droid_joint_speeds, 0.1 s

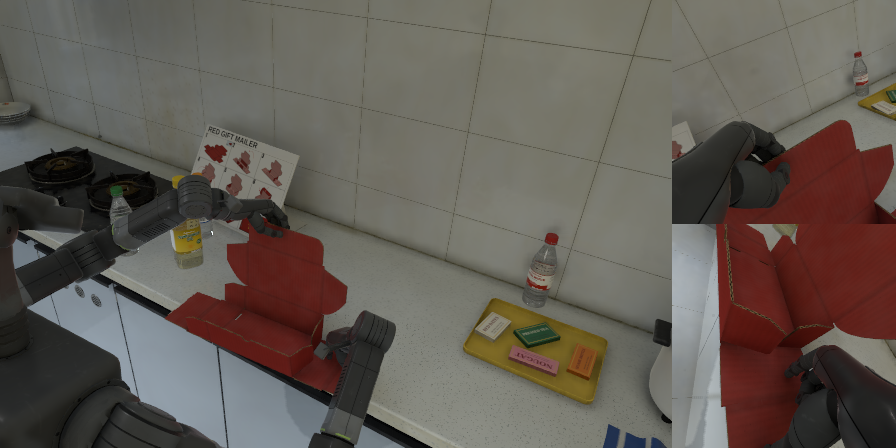R joints 42 30 -8 89 60 -93 -40, 544 -264 816, 1 0 -100, 58 82 1, 60, tips 14 -5 124, 15 95 126, 6 43 74, -9 40 66, -21 39 59. L joints 83 14 -52 89 42 -74 55, 619 -46 1053, 22 -39 -90, -94 16 -30, 0, tips 19 -59 115, 21 -71 125, 4 -66 124, -12 -64 121, -27 -83 110. Torso joints 218. Base. Camera -221 -642 1702, 76 40 -51, 49 -87 4

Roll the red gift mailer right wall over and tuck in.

[-0.09, 0.02, 0.02, 0.10, 0.01, 0.00, 0.03, 0.41, 0.000, 0.000, 0.000, 0.000, 0.000, 0.000, 0.000, 0.000, 0.000, 0.000, 0.000, 0.000, 0.000, 0.000, 0.000, -0.05, 0.02, 0.04, 0.00, 0.09, 0.13, -0.12, 1.00, -0.012, -0.010, -0.015, 0.000, 0.000, 0.000, 0.000, 0.000, 0.000, 0.000, -0.015, 0.001, 0.000, 0.000, 0.000, 0.000, 0.000, 0.000, 0.00]
